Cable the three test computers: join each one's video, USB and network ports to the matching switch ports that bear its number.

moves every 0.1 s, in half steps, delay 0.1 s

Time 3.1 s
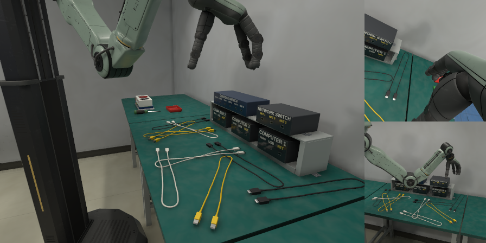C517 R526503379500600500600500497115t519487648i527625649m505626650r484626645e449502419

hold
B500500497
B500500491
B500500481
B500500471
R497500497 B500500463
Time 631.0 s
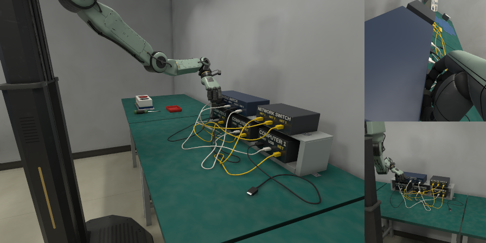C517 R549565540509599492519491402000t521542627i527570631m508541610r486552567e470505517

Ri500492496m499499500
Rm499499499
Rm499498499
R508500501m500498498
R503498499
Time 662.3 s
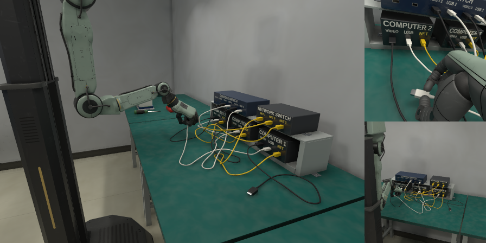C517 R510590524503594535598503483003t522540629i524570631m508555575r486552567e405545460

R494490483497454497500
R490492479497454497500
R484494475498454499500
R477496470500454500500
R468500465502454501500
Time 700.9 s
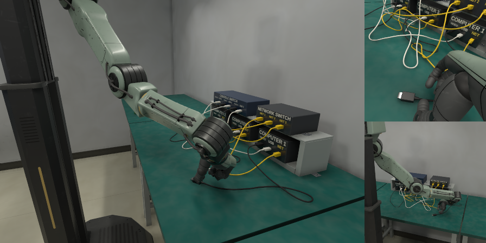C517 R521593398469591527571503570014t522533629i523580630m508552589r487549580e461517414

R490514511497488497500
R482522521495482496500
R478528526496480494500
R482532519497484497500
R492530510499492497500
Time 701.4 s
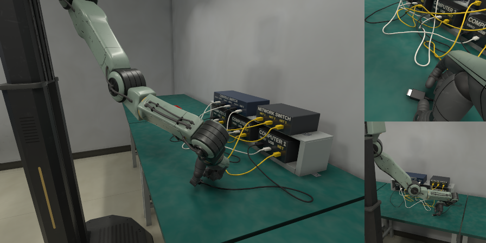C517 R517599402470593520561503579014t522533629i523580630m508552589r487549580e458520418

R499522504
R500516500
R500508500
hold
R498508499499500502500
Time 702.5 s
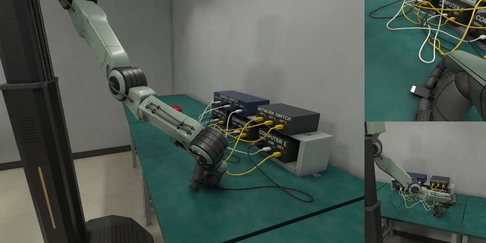C517 R516603403470594519559503581011t522535628i523578630m508552589r487549580e460519418

Ri500496501
hold
Rt499501500i500496501
Rt500501499i501497499
Rt501512494i502488494m500500497r500500497
Rt502521489i504480489m500500496r500500496
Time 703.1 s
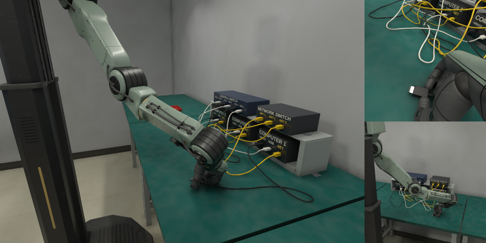C517 R516603403470594519559503581006t523538628i524575630m508552589r487549580e460519418

R497506501t503523488i505478488m500500496
Rt503524487i505477487m500500496r500500497
Ri505476487m500500496r500500497
Rm500500496r500500497
Rm500500496r500501497
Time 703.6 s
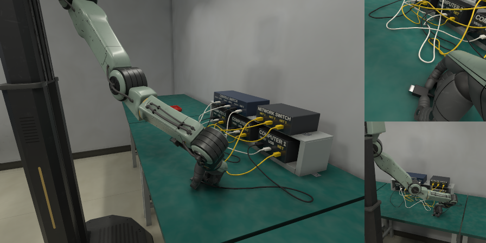C517 R516603403470594519559503581004t524539628i524574629m508552583r487549574e460519418

Rm500500496r500501497
hold
Rm500501498r500501497
hold
R496504501t502523487i505478487m500501498r500501498
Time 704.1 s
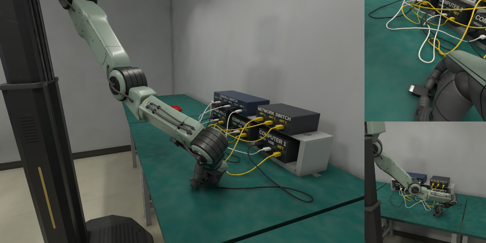C517 R516603403470594519559503581005t524539628i524573630m508553577r487550570e460519418

R496490505t501519490i504481490r500501498
R494474511t501517491i504483491m500501499
R491466524500504500500t500513494i503486493m500501499r499501499
R484468539500508500500t500509496i501490495m500501498r499501499
R481470546502508501500m500500499
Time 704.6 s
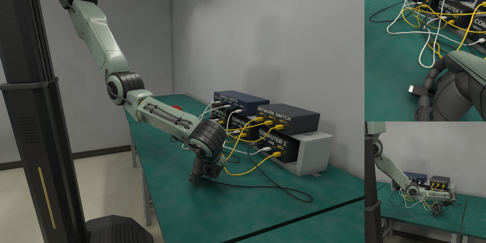C517 R515598406470594519560503580005t524540628i527573630m508554575r486552567e455525423

R481472553503510499500
R477472562503514499500t501512495i502488494m500500501r500500501
R473472569503514499500t501512494
R471470573504514499500m500500501
R474470576504514499500
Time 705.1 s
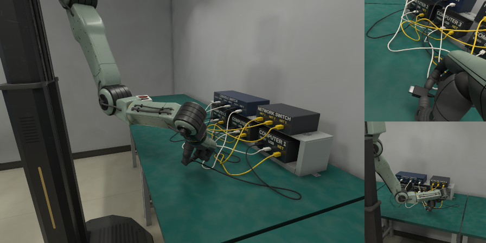C517 R509590421474594522568502573006t523539628i524573630m508555575r486552567e441537437

R476472576503514499500
R480476578502514501500
R484480579504514501500
R487482581504512499500
R487482581503510499500
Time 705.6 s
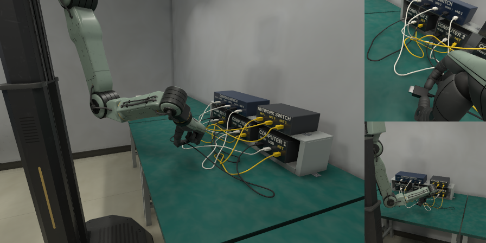C517 R504583443478594527578500563006t523539628i524573630m508554575r486552567e426543452

R490482579502510501500
R490482579502510501500
R489484581502510501500
R490484579501512498500
R492484569501510498500
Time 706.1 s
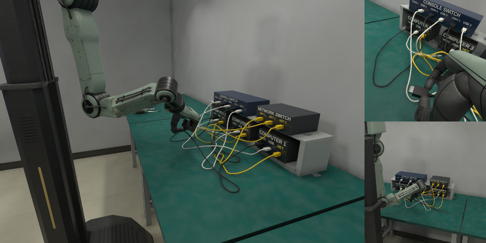C517 R501578466480594529583500555006t523539628i524573630m508554575r486552567e413545462

R491486559502508501500t501511495
R494492545502506501500
R497494531503504499500
R498496516t501510496i502489494
Rt500506498i501493496
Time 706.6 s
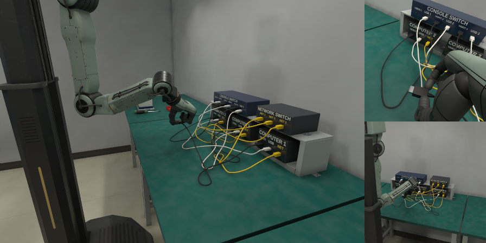C517 R499574480483594531587500549006t523539628i524573630m508554575r486552567e405545464

Rt500504499i501495497
R500500500
R499500502500502500500
R503496516500506500500
R505488532500510500500
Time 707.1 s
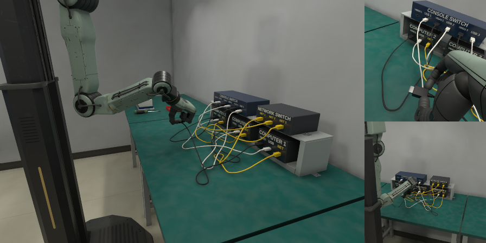C517 R499574481483593531587500548006t523539629i524573630m508554575r486552567e404545465

R510480555500518500500
R514476573500526500500
R513474579500530500500t501505498i501494497
R515476576501532498500t501507497i501493496
R517480570501534498500t501508496i501491495
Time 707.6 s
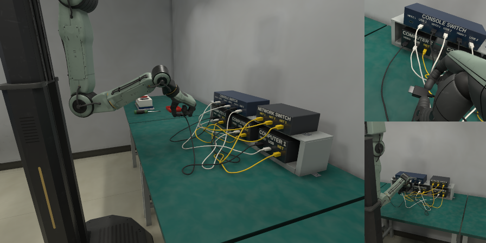C517 R502569497489594533595501531006t523539629i524573630m508554575r486552567e400545463

R518486562503538499500t501509496i502490495
R519488558503542499500t501511495i502489494
R520490556501544498500
R521492554501544498500t500512495i502487494
R520492556501544498500t501512495
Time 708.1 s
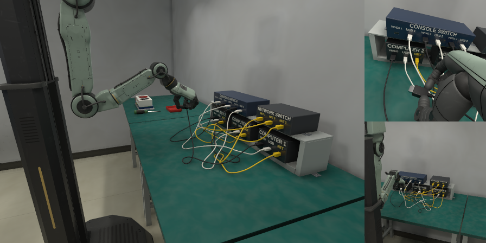C517 R508565515502594535600500493006t523539628i524573630m508554575r486552567e403545460

R520490556501544498500
R517490547501538498500
R513494535501528498500
R506496517500514500500
hold
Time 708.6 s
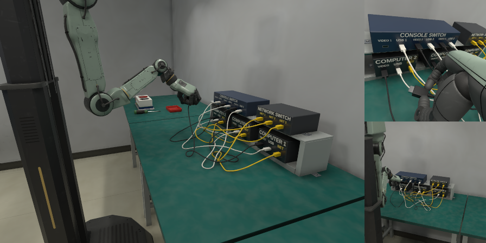C517 R513563528517593532591498458006t523539628i524573630m508554575r486552567e414545467

R501500498500500500500t501511496i502489494
Rt500506498i501493496
Rt500505499i501494497
Rt500505498
R501500503500504500500
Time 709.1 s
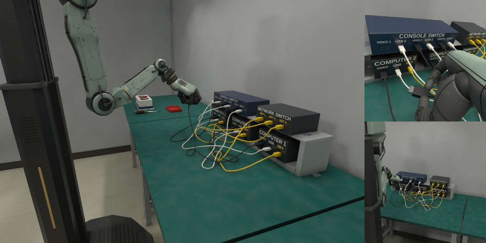C517 R514563529517593532590498456006t523539629i524573630m508554575r486552567e415545468

R507500511500512500500
R514500520498522499500
R519502528498534499500
R523502536500542500500t500506498i501493496
R527502537500546500500t501508497i502492495
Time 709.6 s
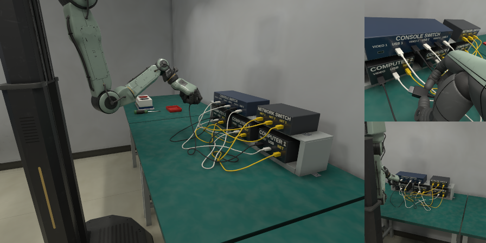C517 R517563532523593528581498442006t523539629i524573630m508554575r486552567e420544474

R527502537497546501500t501509497i502490495
R525500537497544501500t501511496i502489494
R529500536498544499500t501512495i502488493
R536502536498542499500
R541504534500538500500
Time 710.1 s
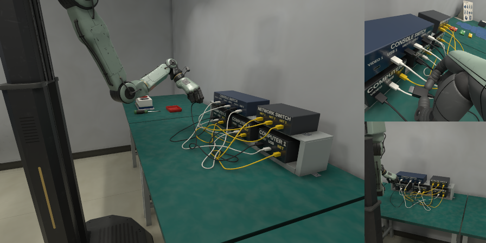C517 R525564542533593515548497413006t523539629i524573630m508554575r486552567e435537495

R546504525500530500500
R547504517499522502500
R538504512499514502500
R525502507502506501500
R512500502
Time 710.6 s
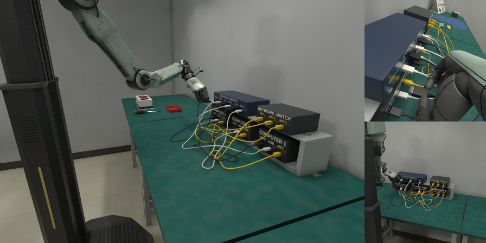C517 R537565548535594504524496403006t523539629i524573630m508554575r486552567e449524510

Rt501508497i502491495
R500500500500500500500t500505498i501494497
hold
hold
R505498504500502500500
